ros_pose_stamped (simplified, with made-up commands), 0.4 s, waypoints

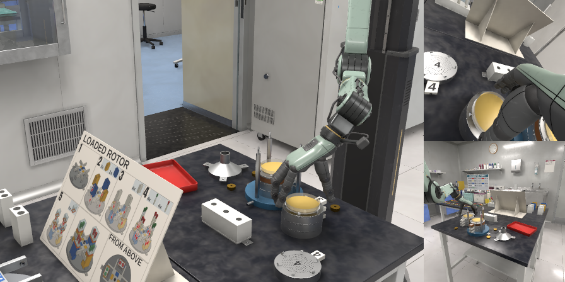R 671 190 91, 3 5 -100, 74 -67 -1, 115, tips 20 -13 147, 28 126 149, 5 125 150, -16 126 145. Base. Camera 1739 798 749, -70 -61 -38, -66 76 0
pose: {position: {x: 0.6712, y: 0.1904, z: 0.0908}, orientation: {x: -0.913, y: -0.407, z: -0.026, w: 0.017}}
gripper: {position: 0.1152}
thumb: {thumb_x: 0.0200, thumb_y: -0.0131, thumb_z: 0.1475}
index: {index_x: 0.0276, index_y: 0.1256, index_z: 0.1490}
middle: {middle_x: 0.0051, middle_y: 0.1254, middle_z: 0.1501}
ring: {ring_x: -0.0162, ring_y: 0.1264, ring_z: 0.1454}
base: {forward: 0.0000, left: 0.0000, turn_left: 0.000}

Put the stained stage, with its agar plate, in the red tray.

pose: {position: {x: 0.6597, y: 0.1732, z: 0.1877}, orientation: {x: -0.913, y: -0.407, z: -0.024, w: 0.017}}
thumb: {thumb_x: 0.0200, thumb_y: -0.0132, thumb_z: 0.1477}
index: {index_x: 0.0269, index_y: 0.1261, index_z: 0.1484}
middle: {middle_x: 0.0052, middle_y: 0.1249, middle_z: 0.1501}
ring: {ring_x: -0.0161, ring_y: 0.1255, ring_z: 0.1453}
